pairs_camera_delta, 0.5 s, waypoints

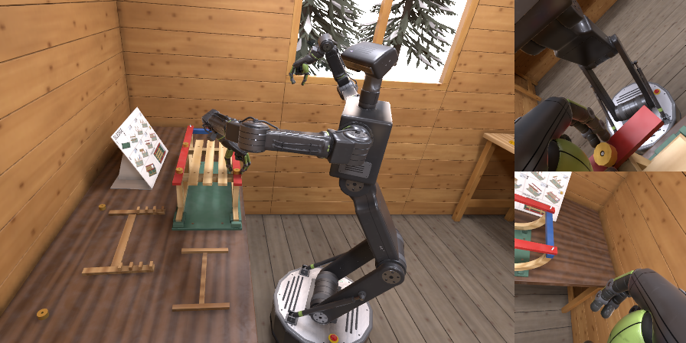R 207 -452 1578, -7 87 48, -87 -29 39, 34, tips 15 22 125, 24 71 126, 6 72 126, -10 40 66, -22 39 60. L -86 -9 1273, -9 87 49, -99 -12 3, 30, tips 15 -24 124, 24 -69 125, 6 -70 125, -10 -41 64, -22 -40 58. Base. Camera 831, 7 -87 -48

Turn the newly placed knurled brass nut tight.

R: position x=+0 y=+0 z=+0 rotation rx=+0.0 ry=+0.0 rz=+0.0 grip=+1 thumb thumb_x=+0 thumb_y=+0 thumb_z=+0 index index_x=+0 index_y=+0 index_z=+0 middle middle_x=+0 middle_y=+0 middle_z=+0 ring ring_x=+0 ring_y=+0 ring_z=+0 little little_x=+0 little_y=+0 little_z=-1 | L: position x=+3 y=+1 z=+0 rotation rx=+5.2 ry=-54.5 rz=-30.7 grip=-12 thumb thumb_x=+0 thumb_y=-5 thumb_z=+0 index index_x=+0 index_y=+5 index_z=+0 middle middle_x=+0 middle_y=+5 middle_z=+0 ring ring_x=+0 ring_y=+1 ring_z=+3 little little_x=+0 little_y=+1 little_z=+1 | base forward=+0 left=+0 turn_left=+0.0
